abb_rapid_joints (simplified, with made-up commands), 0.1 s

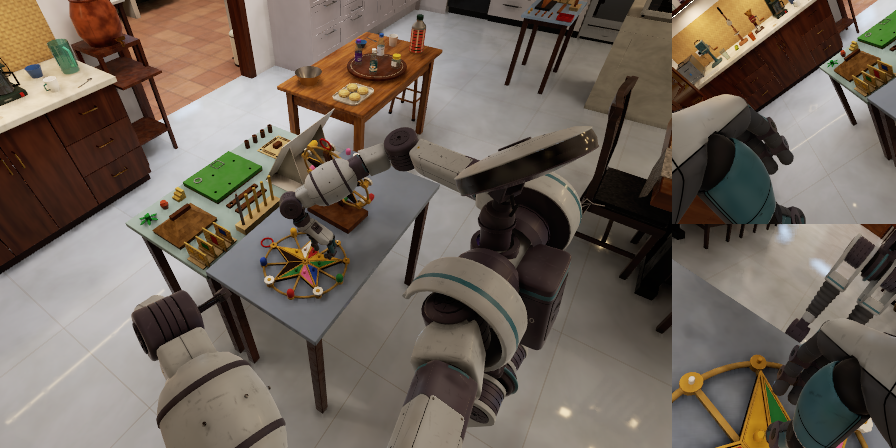R joints 93 20 -109 74 109 -93 -135, 643 -82 878, 8 -6 -100, -99 -14 -7, 31, tips 21 33 153, 34 83 155, 9 84 155. L joints 77 108 -47 118 96 -66 15, 464 583 1334, 4 0 -100, -100 0 -4, 50, tips 21 -23 153, 34 -93 155, 9 -93 155. Torso joints 549. Base. Camera -61 690 2085, 44 -54 -71, -79 -62 -2
T_ROB_R: MoveAbsJ [92.7,20.2,-108.7,73.5,109.2,-92.8,-135.3], v10, fine, tool0;
T_ROB_R: g_MoveTo 30.5;
T_ROB_R: Set_thumb [21.3,32.6,153.2];
T_ROB_R: Set_index [33.5,83.3,154.7];
T_ROB_R: Set_middle [9.3,83.8,154.7];
T_ROB_L: MoveAbsJ [76.9,108.2,-46.6,117.5,96.4,-66.0,15.1], v10, fine, tool0;
T_ROB_L: g_MoveTo 50.2;
T_ROB_L: Set_thumb [21.1,-22.8,153.1];
T_ROB_L: Set_index [33.8,-93.3,154.7];
T_ROB_L: Set_middle [8.8,-93.3,154.7];
Set_torso [548.7];
Set_base [0.0,0.0,0.0];

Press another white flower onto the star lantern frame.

T_ROB_R: MoveAbsJ [95.4,27.0,-108.2,87.6,109.8,-87.1,-123.1], v600, fine, tool0;
T_ROB_R: g_MoveTo 50.4;
T_ROB_R: Set_thumb [21.3,21.6,153.2];
T_ROB_R: Set_index [33.5,94.3,154.7];
T_ROB_R: Set_middle [9.3,94.8,154.7];
T_ROB_L: MoveAbsJ [77.0,108.2,-46.4,117.6,96.3,-66.1,15.2], v20, fine, tool0;
T_ROB_L: g_MoveTo 50.6;
T_ROB_L: Set_thumb [21.3,-22.3,153.0];
T_ROB_L: Set_index [33.7,-93.4,154.7];
T_ROB_L: Set_middle [8.8,-93.4,154.7];
Set_base [-0.1,0.0,0.0];
